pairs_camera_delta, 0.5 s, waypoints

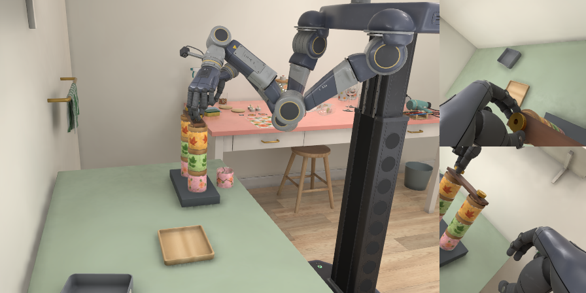R -46 -179 1456, -36 93 2, -67 -24 -70, 40, tips 15 19 124, 24 74 125, 6 74 125, -10 40 66, -22 39 59. L -64 -95 1118, -3 95 32, 35 -29 89, 25, tips 14 -25 124, 24 -65 126, 6 -64 125, -10 -40 66, -21 -39 60. Base. Camera 1344, 3 -95 -32

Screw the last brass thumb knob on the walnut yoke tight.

R: position x=+0 y=+0 z=+0 rotation rx=+0.0 ry=+0.6 rz=+0.0 grip=-1 thumb thumb_x=-1 thumb_y=+0 thumb_z=+0 index index_x=+0 index_y=-1 index_z=+0 middle middle_x=+0 middle_y=+0 middle_z=+0 ring ring_x=+0 ring_y=+0 ring_z=+0 little little_x=+0 little_y=+0 little_z=+0 | L: position x=+0 y=+0 z=+1 rotation rx=-1.2 ry=+43.0 rz=+14.3 grip=-17 thumb thumb_x=+1 thumb_y=-13 thumb_z=-3 index index_x=-1 index_y=+6 index_z=-3 middle middle_x=+0 middle_y=+4 middle_z=-2 ring ring_x=+0 ring_y=+0 ring_z=-4 little little_x=+1 little_y=-1 little_z=-4 | base forward=+0 left=+0 turn_left=+0.0
